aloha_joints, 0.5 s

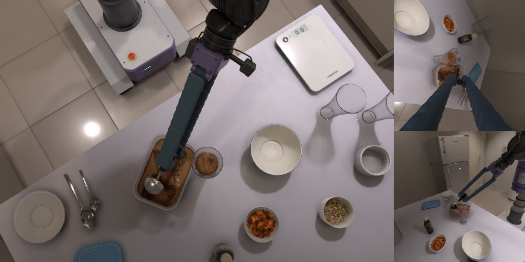R joints -7 50 107 -86 41 61, 836 -168 180, 33 -61 -72, 27 -67 69, 21. Torso joints 270. Camera 945 -158 985, -15 9 -98, 55 84 0
[-0.124, 0.880, 1.866, -1.500, 0.710, 1.068, 0.11, 0.270]

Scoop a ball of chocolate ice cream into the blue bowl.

[-0.140, 0.918, 1.871, -1.561, 0.739, 1.145, 0.00, 0.270]
